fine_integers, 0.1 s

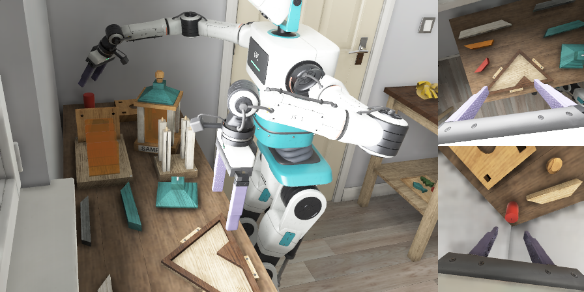R 704 -498 142, 45 -31 -84, 57 82 0, 72. L 344 499 235, 6 0 -100, 2 -100 0, 128. Base. Camera 553 1229 816, -21 -84 -49, -98 20 8
70419,-49846,14201,7647,24607,-2283,7234,34445,49916,23472,31397,380,935,12800,0,0,0

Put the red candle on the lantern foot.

71566,-50986,11486,7789,24332,-2391,7234,34436,49914,23474,31395,380,929,12800,-1,1,2
